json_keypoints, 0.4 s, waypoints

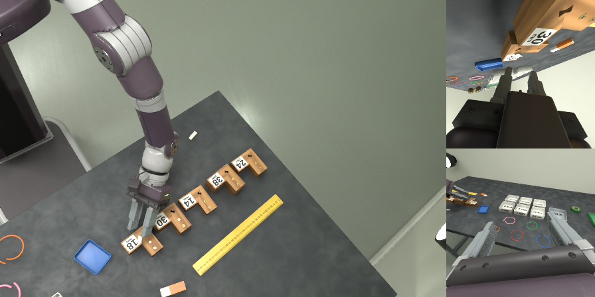R 294 -328 256, 91 31 -26, 37 -90 22, 94. L 582 155 76, 53 -59 -61, 85 37 38, 32. Camera 809 31 1131, -25 36 -90, 57 81 17
{"right": {"points": [184.0, -365.3, 286.9, 272.8, -276.7, 243.1, 314.7, -379.7, 268.2]}, "left": {"points": [518.6, 225.6, 149.7, 604.5, 165.1, 86.2, 560.4, 145.6, 66.5]}}

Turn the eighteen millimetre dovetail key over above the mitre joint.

{"right": {"points": [183.9, -365.5, 286.7, 272.7, -276.9, 243.0, 314.6, -379.9, 268.2]}, "left": {"points": [511.3, 221.4, 139.7, 603.0, 178.1, 70.4, 568.1, 139.6, 67.9]}}
